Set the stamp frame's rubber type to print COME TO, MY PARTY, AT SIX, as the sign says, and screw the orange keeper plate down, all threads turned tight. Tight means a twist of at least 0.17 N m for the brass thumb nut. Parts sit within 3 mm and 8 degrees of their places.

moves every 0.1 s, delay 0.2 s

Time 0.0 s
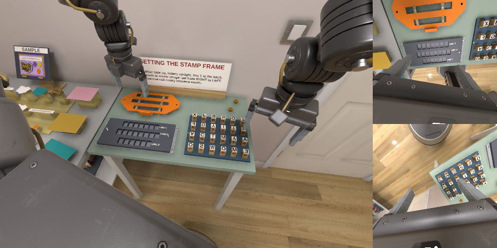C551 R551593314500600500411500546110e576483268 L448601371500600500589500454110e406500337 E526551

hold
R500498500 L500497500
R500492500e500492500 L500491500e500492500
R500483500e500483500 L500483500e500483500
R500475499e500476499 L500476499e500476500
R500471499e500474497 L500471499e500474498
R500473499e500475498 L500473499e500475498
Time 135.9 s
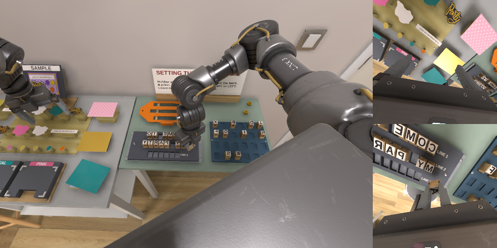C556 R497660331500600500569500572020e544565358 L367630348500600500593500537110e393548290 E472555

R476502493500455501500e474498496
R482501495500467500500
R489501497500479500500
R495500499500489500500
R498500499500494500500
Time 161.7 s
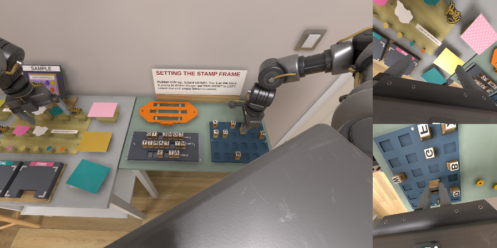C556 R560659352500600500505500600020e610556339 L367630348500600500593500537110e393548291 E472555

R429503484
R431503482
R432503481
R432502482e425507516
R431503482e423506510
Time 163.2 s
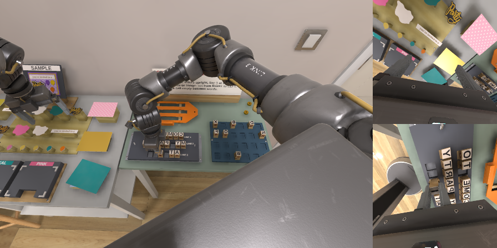C556 R465661330501600500505500600020e516565352 L368630348500600500593500537110e394548291 E472555

R498500500
R498500500
hold
hold
hold
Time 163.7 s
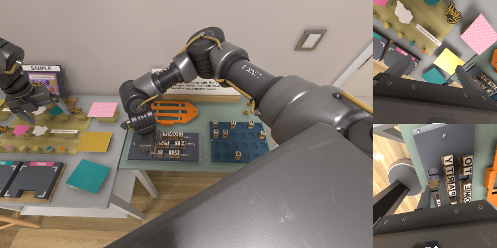C556 R462661329500600500505500600020e512565350 L367630348500600500593500537110e393548290 E472555

R501510499
R502519499e498509497
R501522499e497512496
R500517501
R500513500
R501510500
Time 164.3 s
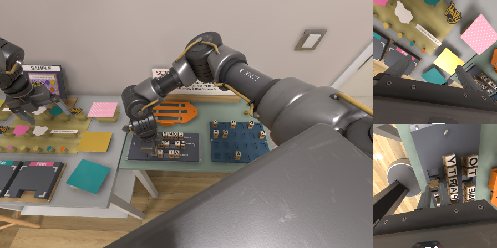C556 R462667329500600500504500600020e511568349 L367630348500600500593500537110e393548291 E472555

R501508500
R500507500
R500505500
hold
hold
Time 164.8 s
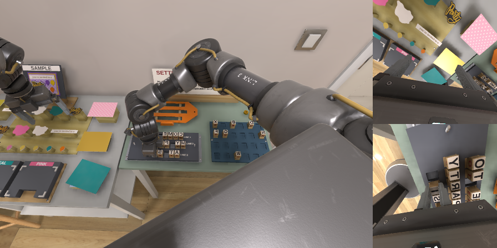C556 R462672329500600500504500600020e511572348 L367630348500600500593500537110e393548290 E472555

R501501499500500500513
hold
hold
hold
hold
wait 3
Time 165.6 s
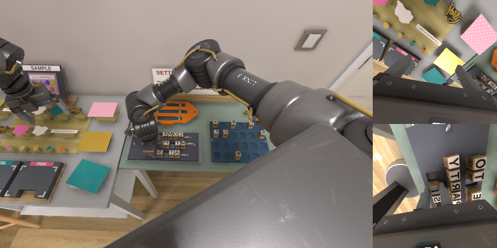C556 R462672329500600500504500600030e511572348 L367630348500600500593500537110e393548291 E472555

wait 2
R500490500
R502480501500502500500
R512474508500510500500
R524476514500520500500
R534485519500534500500
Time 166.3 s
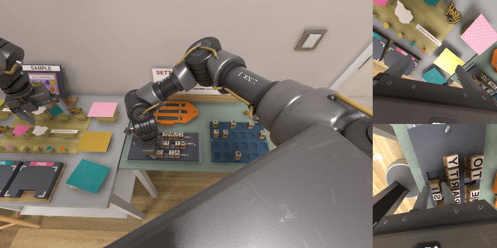C556 R462669329500600500505500600033e511570349 L367630348500600500593500537110e393548290 E472555

R538495522500545499500
R539501523500551499500
R538502523500552500500
R539502521500552500500
R540502522500553500500e544503505
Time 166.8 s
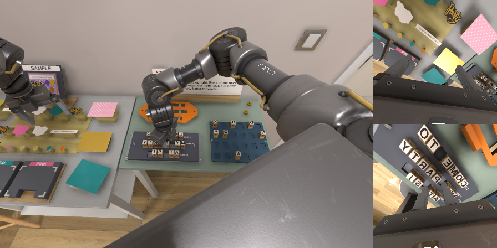C556 R478663338500600500561500579033e529568356 L367630348500600500593500537110e393548290 E472555

R540501522500553500500e543501503
R539502522500552500500e542501501
R539502522500552499500
R538501522500552499500
R539501523500553500500
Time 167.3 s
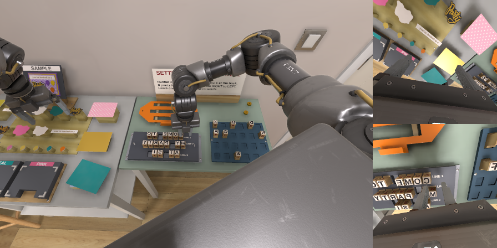C556 R498664349500600500600500501033e552570358 L367630348500600500593500537110e393548291 E472555

R539502522501552500500
R539501523501552500500
R538501522500551500500
R537501521500549500500e532498492
R534502519500545499500e526497493
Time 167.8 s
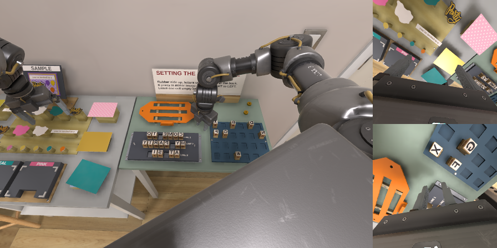C556 R517665359500600500563500422033e572571355 L367630348500600500593500537110e393548290 E472555

R525501514500534499500
R516500509500523500500
R508500504500512500500
R504500502500505500500
R501500501
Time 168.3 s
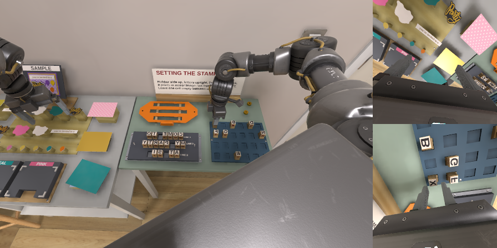C556 R532665367500600500500500400033e584570351 L367630348500600500593500537110e393548290 E472555

hold
hold
hold
R500509500
R500518500
R500521499500501500500
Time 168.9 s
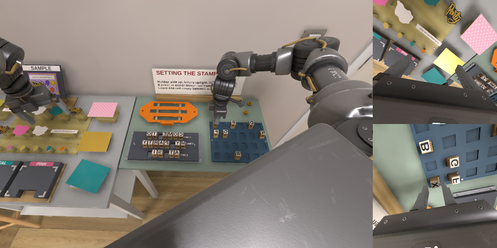C556 R533665368500600500496500400033e585570351 L367630348500600500593500537110e393548290 E472555

R500516500
R500509500
hold
hold
R500499499500500500467
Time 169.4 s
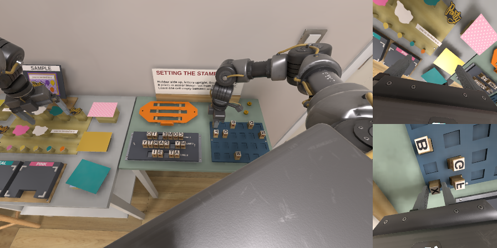C556 R533673368500600500495500400033e583575350 L367630348500600500593500537110e393548290 E472555

hold
hold
R500500500
hold
hold
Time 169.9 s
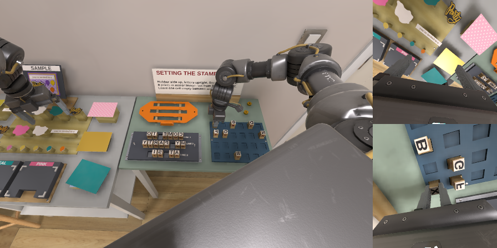C556 R533673368500600500495500400020e583575350 L367630348500600500593500537110e393548290 E472555

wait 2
R500489500
R498477499500499500500
R491462496500496500500e499478506
R482458490500490500500e491471510
R469470484500474500500e477475513
R460489479500458500500e463483514
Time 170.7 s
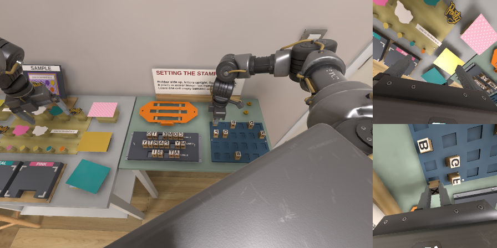C556 R532665367500600500497500400020e584571351 L367630348500600500593500537110e393548290 E472555

R456501477500448499500e455491513
R456502478500446500500
R456502477499446500500
R457502476499446500500
R457503476500446500500
